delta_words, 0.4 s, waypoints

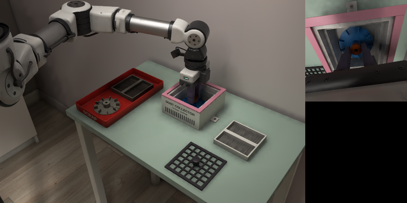R 106 620 821, 0 100 0, 57 0 82, 26. Base. Camera 674, -3 61 79, 100 5 0

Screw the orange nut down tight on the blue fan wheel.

R down 1 cw 9 close 26 B499500500
